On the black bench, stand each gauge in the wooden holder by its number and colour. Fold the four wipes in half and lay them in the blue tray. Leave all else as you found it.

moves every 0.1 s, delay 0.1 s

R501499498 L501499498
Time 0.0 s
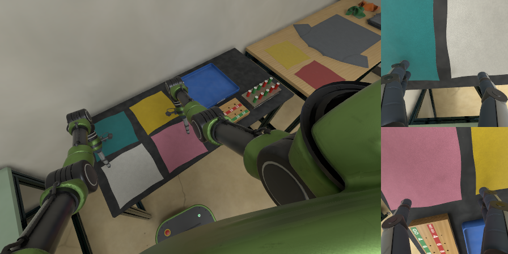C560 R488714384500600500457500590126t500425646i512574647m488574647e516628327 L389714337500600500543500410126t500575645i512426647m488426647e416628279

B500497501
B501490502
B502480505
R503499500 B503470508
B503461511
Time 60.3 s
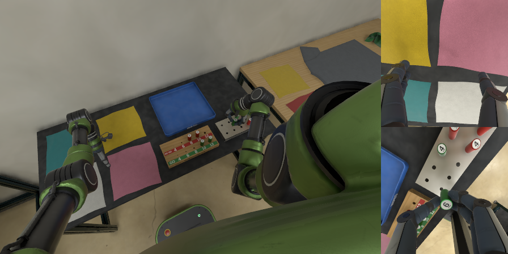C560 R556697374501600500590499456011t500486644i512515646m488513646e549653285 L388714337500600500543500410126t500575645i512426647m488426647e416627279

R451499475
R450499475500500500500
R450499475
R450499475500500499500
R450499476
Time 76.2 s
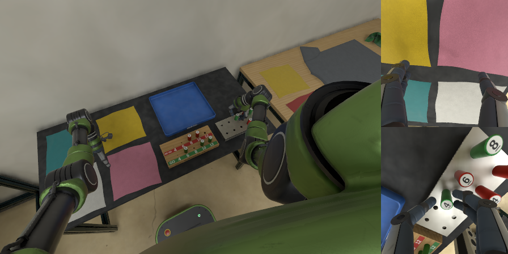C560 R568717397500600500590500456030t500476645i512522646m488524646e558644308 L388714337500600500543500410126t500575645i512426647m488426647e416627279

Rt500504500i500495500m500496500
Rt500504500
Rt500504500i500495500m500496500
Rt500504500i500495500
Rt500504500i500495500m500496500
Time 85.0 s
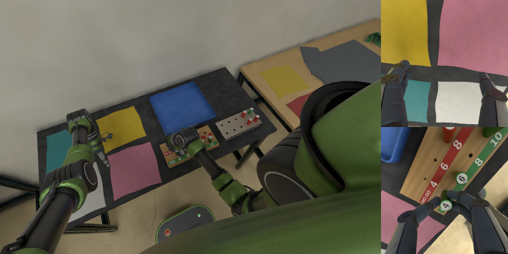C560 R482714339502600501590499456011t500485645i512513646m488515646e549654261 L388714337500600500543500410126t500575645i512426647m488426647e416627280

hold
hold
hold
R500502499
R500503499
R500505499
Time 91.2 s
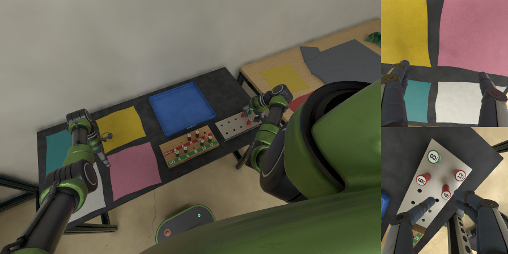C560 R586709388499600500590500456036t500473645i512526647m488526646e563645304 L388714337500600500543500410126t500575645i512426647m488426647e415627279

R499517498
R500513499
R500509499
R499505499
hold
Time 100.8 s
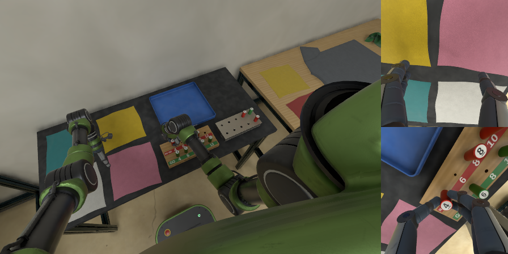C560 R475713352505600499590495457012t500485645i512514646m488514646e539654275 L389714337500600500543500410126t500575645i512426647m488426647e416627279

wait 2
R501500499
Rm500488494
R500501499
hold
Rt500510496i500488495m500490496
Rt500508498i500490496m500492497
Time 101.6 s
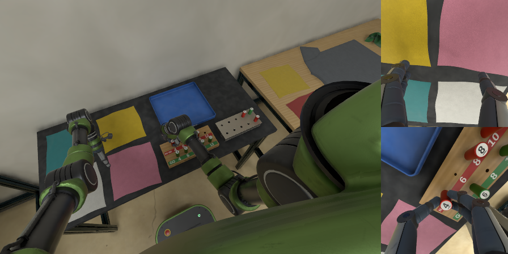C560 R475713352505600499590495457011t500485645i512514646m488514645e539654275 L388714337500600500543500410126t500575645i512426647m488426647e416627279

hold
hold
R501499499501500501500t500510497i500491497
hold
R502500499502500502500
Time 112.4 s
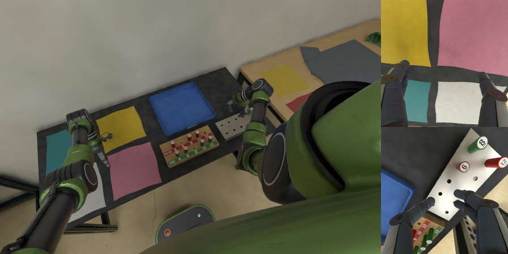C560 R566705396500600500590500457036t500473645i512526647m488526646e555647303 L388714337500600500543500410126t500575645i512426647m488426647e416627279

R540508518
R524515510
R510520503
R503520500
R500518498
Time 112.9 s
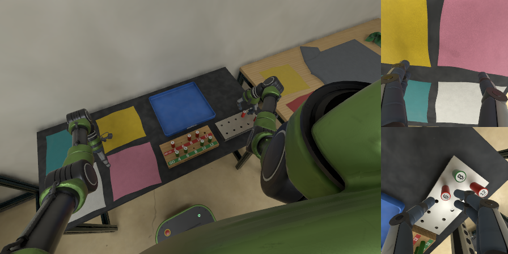C560 R580710402499600499590500457036t500473645i512526647m488526646e563639315 L388714337500600500543500410126t500575645i512426647m488426647e415627279

R499516499
R499513498
R499510499
hold
hold
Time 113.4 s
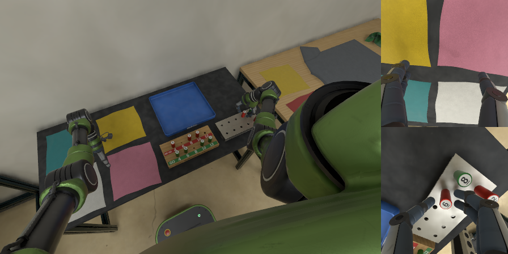C560 R580717402500600499590500457036t500473645i512526647m488526646e564638317 L388714337500600500543500410126t500575645i512426647m488426647e416627279

hold
R500499498
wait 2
R499499499
Rt500503500i500496500m500496500
Rt500504500i500495500m500495500
R499498498t500504500i500495500
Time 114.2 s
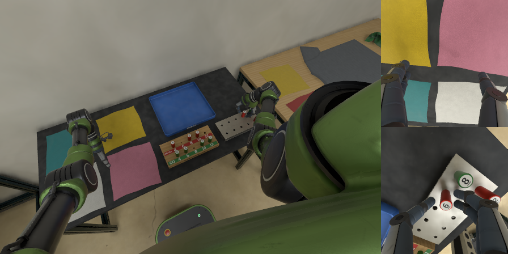C560 R580717402500600500590500457033t500474645i512524647m488524646e564638317 L388714337500600500543500410126t500575645i512426647m488426647e416627279

Rt500504500i500495500m500495500
Rt500504500i500495500m500495500
Rt500504500i500495500m500495500
Rt500504500i500495500m500495500
Rt500504500i500495500m500495500
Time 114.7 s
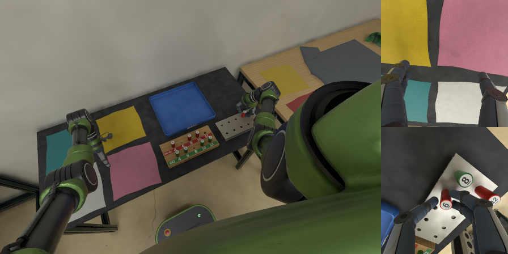C560 R580717402500600500590500457019t500480645i512517647m488517646e564638317 L388714337500600500543500410126t500575645i512426647m488426647e416627279

Rt500504500i500495500m500495500
Rt500499500i500499500m500499500
Rt500505498i500495498m500496498
Rt500511495i500491496m500492496
Rt500516493i500488495m500489495
hold
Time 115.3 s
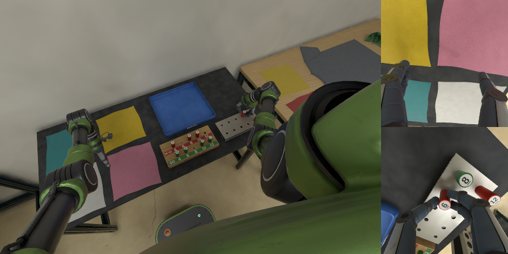C560 R580717402500600500590500457013t500483645i512514646m488513646e564638317 L388714337500600500543500410126t500575645i512426647m488426647e416627279

Rt500514495
Rt500513495i500488495
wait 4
R498498498
R498497498
hold
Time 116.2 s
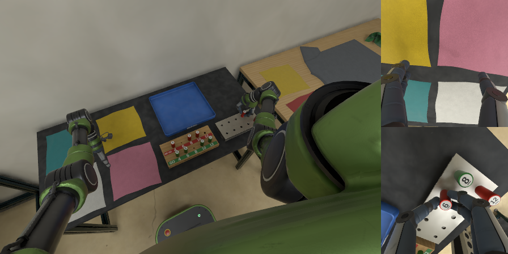C560 R579717402500600500590500457012t500484644i512514646m488513646e564638317 L388714337500600500543500410126t500575645i512426647m488426647e416627279

hold
hold
R500497499
R500495499
R500492499
R500490498
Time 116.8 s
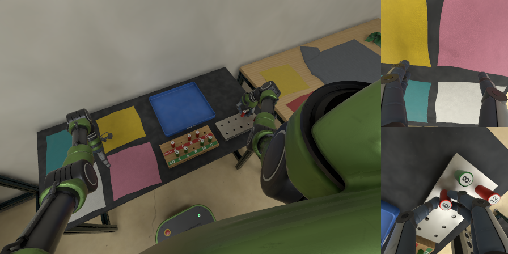C560 R579716402500600500590500457012t500484644i512514646m488513646e564638316 L388714337500600500543500410126t500575645i512426647m488426647e416627279

R500486498
R500481498
R500475498
R500471498
R500469498
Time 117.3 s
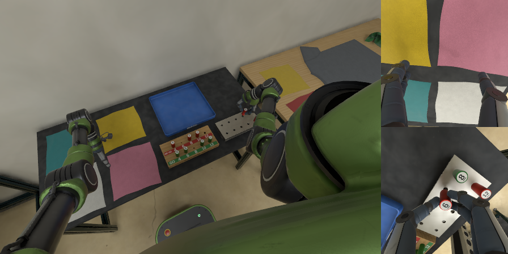C560 R580710402500600500590500457012t500484644i512514646m488513646e563639315 L388714337500600500543500410126t500575645i512426647m488426647e416627279

R498469498
R489473494
R478478489
R465486482
R456492477
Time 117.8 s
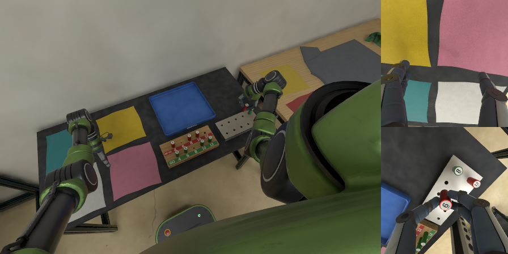C560 R577699400500600500590500457012t500484644i512514646m488513646e561642312 L388714337500600500543500410126t500575645i512426647m488426647e416627279

R450497475
R449499474500500499500
R449499475
R450499475
R449499475499500500500
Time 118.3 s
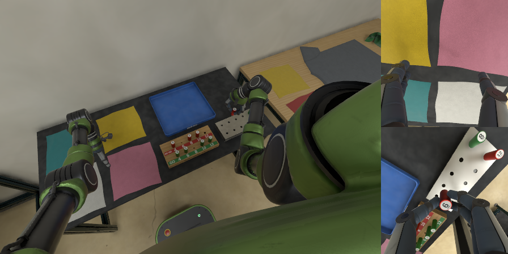C560 R557697391501600500590499457012t500484644i512514646m488513646e552649299 L388714337500600500543500410126t500575645i512426647m488426647e416627279

R449499474
R449499474
R450499474500500500500
R450499475
R450499475500500499500
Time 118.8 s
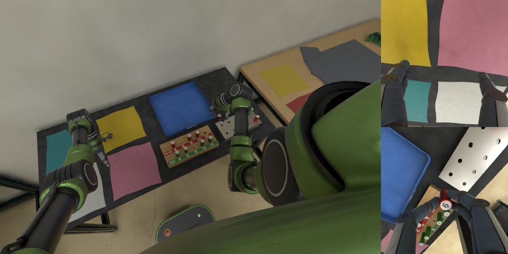C560 R535697380502600499590498457012t500484644i512514646m488513646e545652287 L388714337500600500543500410126t500575645i512426647m488426647e416627279

R450499475
R450499475
R450499475
R450499475499500500500
R450499474
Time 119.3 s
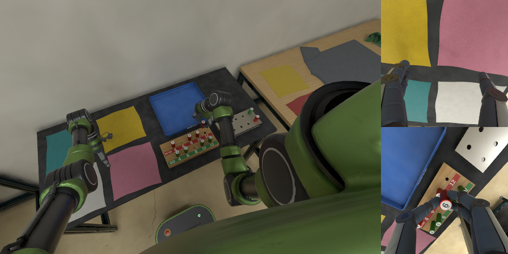C560 R514697370503600499590497457012t500484644i512514646m488513646e542654279 L388714337500600500543500410126t500575645i512426647m488426647e416627279

R450499475
R450500474500500500500
R453502476
R464509482
R479518489t500512496i500487494
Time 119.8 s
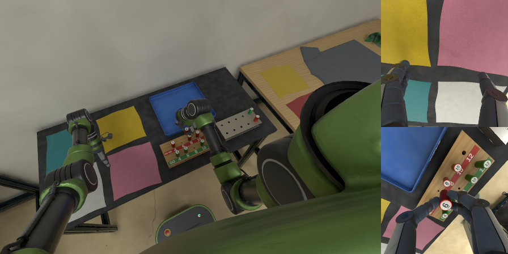C560 R492697360504600498590496457012t500484644i512514646m488513646e541654275 L388714337500600500543500410126t500575645i512426647m488426647e416627279

R491526494
R498529497
R500527499
R501523499
R501516499
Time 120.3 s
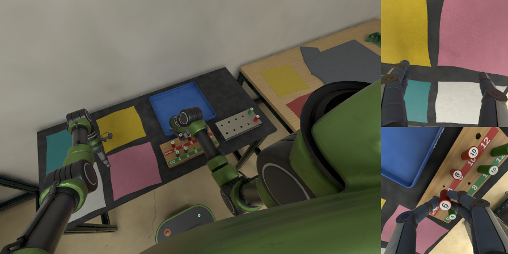C560 R486707357504600498590496457012t500484644i512513646m488512646e541654274 L388714337500600500543500410126t500575645i512426647m488426647e416627279

R501511499
hold
R500502499
R500500499
hold
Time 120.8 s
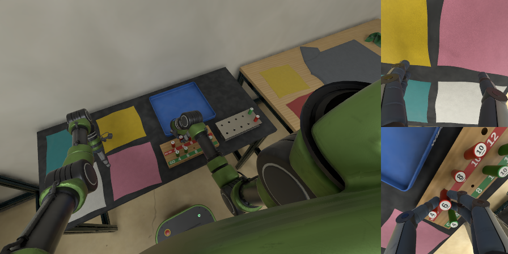C560 R487712357504600498590496457012t500484644i512513646m488512646e541654274 L389714337500600500543500410126t500575645i512426647m488426647e416627279

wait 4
R502500500
hold
hold
R500499499
hold
hold
hold
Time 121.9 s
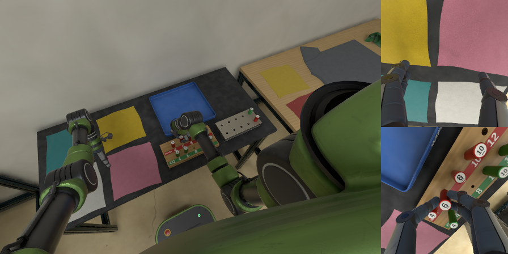C560 R487713357503600498590496457012t500484644i512513646m488512646e541654274 L388714337500600500543500410126t500575645i512426647m488426647e416627279

R501500499
R501500499501500501500
R500500499501500502500
R500500499
hold
hold
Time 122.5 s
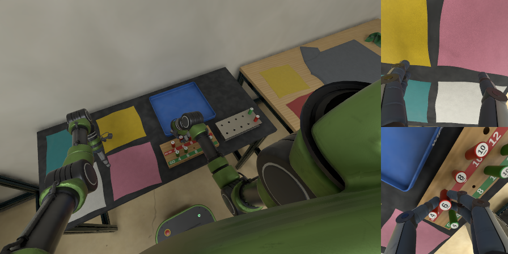C560 R487713357502600499590498457012t500484644i512513646m488512646e541654273 L388714337500600500543500410126t500575645i512426647m488426647e416627279

hold
R501500499
R501501499
R501502499
R500503499
R500503499
R500502499
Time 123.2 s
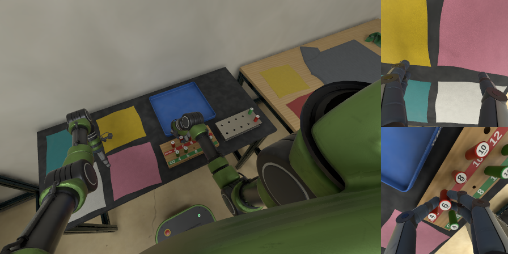C560 R487714357502600499590498457012t500484644i512513646m488512646e541654273 L388714337500600500543500410126t500575645i512426647m488426647e416627279

R501501499
hold
hold
R500499499
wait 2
R500501499
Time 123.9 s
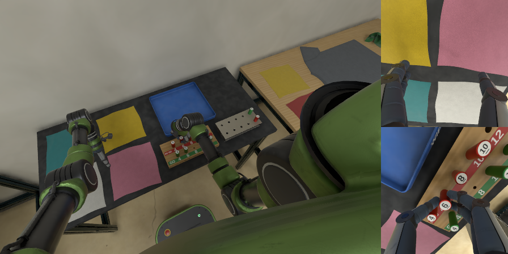C560 R487715357502600499590498457012t500484644i512513646m488512646e541654273 L388714337500600500543500410126t500575645i512426647m488426647e416627279

R500503499
R500505499
R501505499
R501505499
R501505499
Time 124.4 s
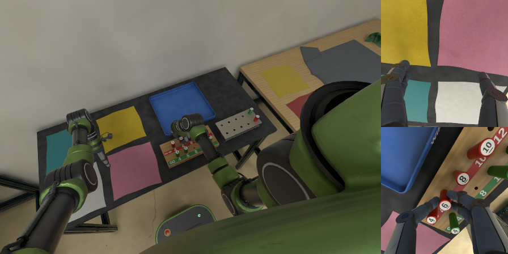C560 R487716357502600499590498457012t500484644i512513646m488512646e541654273 L388714337500600500543500410126t500575645i512426647m488426647e416627279

R500505499
R500504499
hold
hold
hold
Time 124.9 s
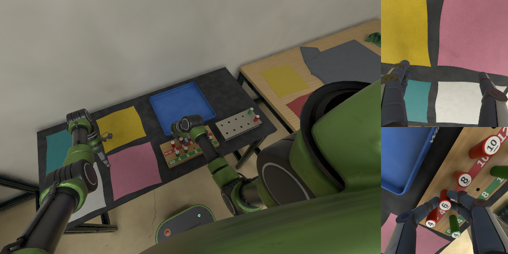C560 R487718357502600499590498457012t500484644i512513646m488512646e541654273 L388714337500600500543500410126t500575645i512426647m488426647e416627279

R500500499t500510496i500491496m500493497
Rt500503499i500497499m500498499
Rt500499500i500501500m500501500
Rt500498500i500502500m500502500
Rt500497500i500503500m500503500
Rt500496500i500504500m500504500
Rt500491500i500511500m500511500
Rt500493500i500509500
R501499499t500495501m500507501
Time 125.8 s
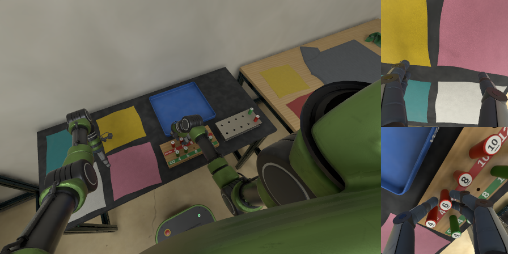C560 R486719357502600499590498457024t500478645i512520646m488519646e541654273 L388714337500600500543500410126t500575645i512426647m488426647e416627279

hold
hold
hold
R501495499
R500490499
R500482499
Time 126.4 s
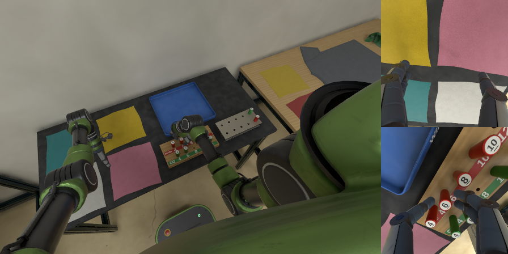C560 R487718357502600499590498457036t500473646i512526646m488526647e541654273 L388714337500600500543500410126t500575645i512426647m488426647e416627279

R500476500
R501473499
R504472501
R514476505
R526480512
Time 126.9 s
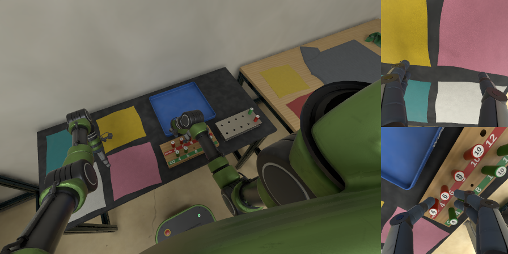C560 R487709357502600499590498457036t500473646i512526646m488526647e542654273 L388714337500600500543500410126t500575645i512426647m488426647e416627279

R540488518
R549494523
R555498525500500500500
R556499526
R557499526
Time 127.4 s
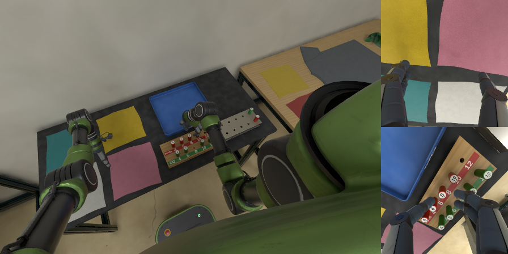C560 R503704365501600499590498457036t500473646i512526646m488526647e542654275 L388714337500600500543500410126t500575645i512426647m488426647e416627279

R556499526
R557500526500500500500
R556500526
R556500526
R556499526
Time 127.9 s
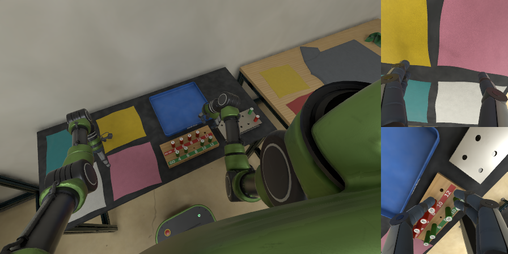C560 R527704377500600499590499457036t500473646i512526646m488526647e544653283 L388714337500600500543500410126t500575645i512426647m488426647e416627279

R556499526501500500500
R557499525
R556499525
R556499525
R556499526
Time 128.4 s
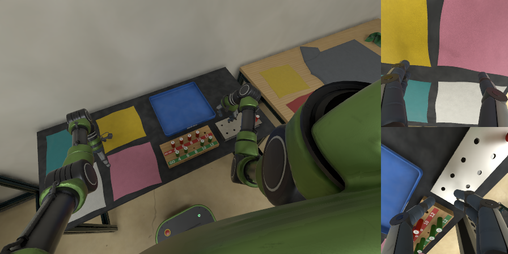C560 R551704388500600500590500457036t500473646i512526646m488526647e550650296 L388714337500600500543500410126t500575645i512426647m488426647e416627279

R556499526
R556499526
R556499525
R556499525501500500500
R553501524
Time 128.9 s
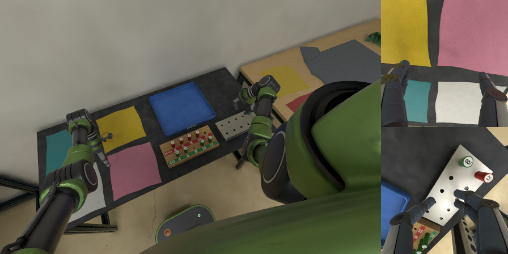C560 R575705400500600499590500457036t500473646i512526646m488526647e561642311 L388714337500600500543500410126t500575645i512426647m488426647e416627279

R540507518
R524514510
R510519503
R503520500
R500519499
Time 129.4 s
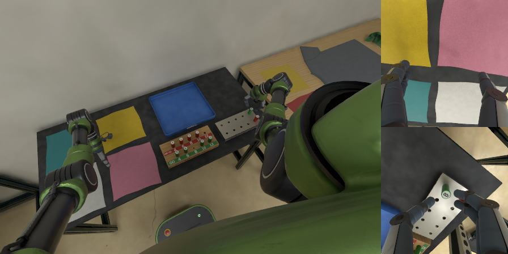C560 R591709407499600500590500457036t500473646i512526646m488526647e571631323 L388714337500600500543500410126t500575645i512426647m488426647e415627279

R499517499
R499513499
R499509498
R500504498
hold
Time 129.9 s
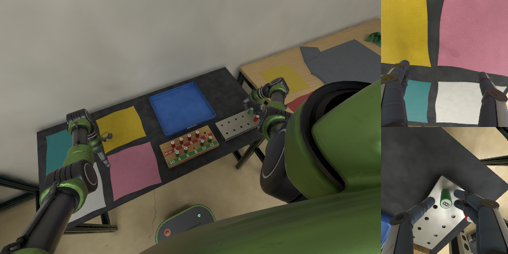C560 R591716407500600500590500457036t500473646i512526646m488526647e573627327 L388714337500600500543500410126t500575645i512426647m488426647e416627279

hold
hold
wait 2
R498498498
hold
R498498497
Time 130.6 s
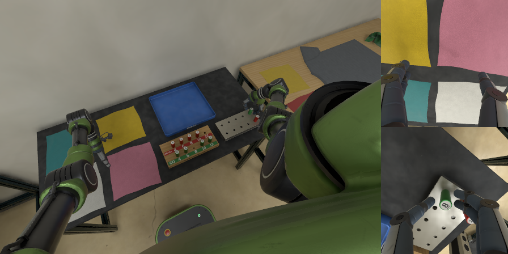C560 R591717407500600500590500457036t500473646i512526646m488526647e573627327 L388714337500600500543500410126t500575645i512426647m488426647e416627279

hold
R499498498
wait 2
R499498499
R499498500t500504500i500497500m500495500
Rt500505500i500496500
Rt500505500i500496500m500495500
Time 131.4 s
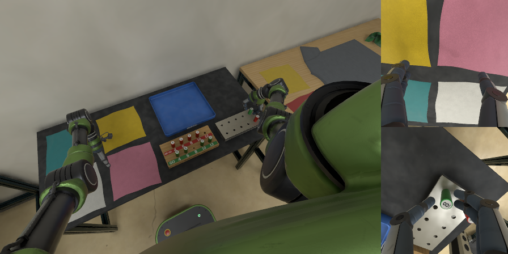C560 R591717407500600500590500457034t500474646i512526646m488525647e573627327 L388714337500600500543500410126t500575645i512426647m488426647e416627279

Rt500505500i500496500m500495500
Rt500505500i500496500m500495500
Rt500505500i500496501m500495500
Rt500505500i500496501m500494500
Rt500505500i500495500m500494500
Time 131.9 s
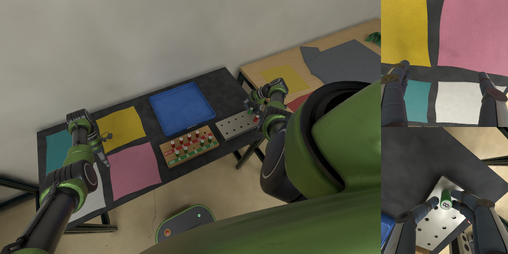C560 R591717408500600500590500457020t500482646i512519646m488517647e573627327 L388714337500600500543500410126t500575645i512426647m488426647e416627279

Rt500501500i500494500m500499500
Ri500494499m500500499
Rt500504498i500498499m500495498
Rt500511496i500495498m500491497
Rt500514495i500493497m500489497
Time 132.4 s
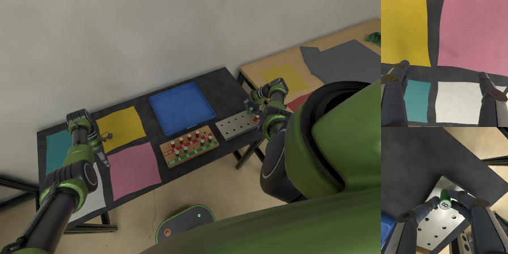C560 R591717408500600500590500457015t500483646i512515647m488515647e573627327 L388714337500600500543500410126t500575645i512426647m488426647e416627279

Ri500492497
Rm500489496
Rt500511496i500491497
hold
hold
R500497498
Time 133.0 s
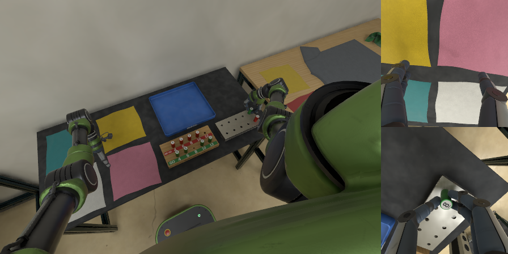C560 R591717408500600500590500457012t500485645i512515647m488514647e573627327 L388714337500600500543500410126t500575645i512426647m488426647e416627279

R500495498
R500492498
R499489498
R499484498
R499480498
